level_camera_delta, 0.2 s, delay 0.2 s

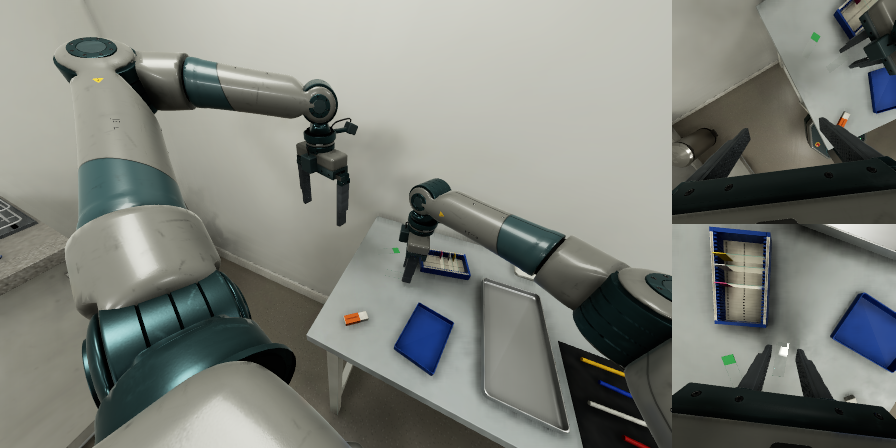R 210 537 434, 0 100 0, -30 0 -95, 45. L -35 359 503, 0 100 0, 68 0 -73, 128. Base. Camera 568, 0 63 77, 100 0 0

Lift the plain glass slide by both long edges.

R500507502 L500500500500500500500 B500500500
